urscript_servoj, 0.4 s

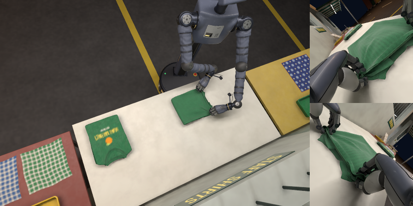R joints 49 -7 -118 79 13 -112 140, 398 25 20, 30 -20 -93, 77 -53 36, 9, tips 16 33 124, 21 55 126, 4 58 125, -13 59 122, -28 59 109. L joints 42 13 -32 33 95 -67 -101, 595 103 20, 6 -35 -93, -15 92 -36, 13, tips 16 -31 124, 22 -58 125, 4 -59 126, -13 -58 122, -27 -64 110. Torso joints 817. Base. Camera 1115 -584 1584, -35 11 -93, 2 99 11
servoj([0.8563, -0.1195, -2.0529, 1.3850, 0.2304, -1.9615, 2.4419]) # right
rq_move(232) # right
set_thumb([0.016, 0.033, 0.124]) # right
set_index([0.021, 0.055, 0.126]) # right
set_middle([0.004, 0.058, 0.125]) # right
set_ring([-0.013, 0.059, 0.122]) # right
set_little([-0.028, 0.059, 0.109]) # right
servoj([0.7298, 0.2259, -0.5614, 0.5798, 1.6543, -1.1644, -1.7548]) # left
rq_move(222) # left
set_thumb([0.016, -0.031, 0.124]) # left
set_index([0.022, -0.058, 0.125]) # left
set_middle([0.004, -0.059, 0.126]) # left
set_ring([-0.013, -0.058, 0.122]) # left
set_little([-0.027, -0.064, 0.110]) # left
set_torso([0.817])
set_base([0.000, 0.000, 0.0000])

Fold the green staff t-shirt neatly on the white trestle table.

servoj([0.8442, -0.1345, -2.0652, 1.3461, 0.2223, -1.9629, 2.4420]) # right
rq_move(255) # right
set_thumb([0.015, 0.035, 0.124]) # right
set_index([0.021, 0.047, 0.125]) # right
set_middle([0.004, 0.050, 0.125]) # right
set_ring([-0.013, 0.051, 0.122]) # right
set_little([-0.028, 0.051, 0.109]) # right
servoj([0.7495, 0.2015, -0.5410, 0.4911, 1.6781, -1.1822, -1.8232]) # left
rq_move(255) # left
set_thumb([0.015, -0.036, 0.124]) # left
set_index([0.021, -0.052, 0.125]) # left
set_middle([0.004, -0.053, 0.125]) # left
set_ring([-0.013, -0.048, 0.122]) # left
set_little([-0.027, -0.055, 0.110]) # left
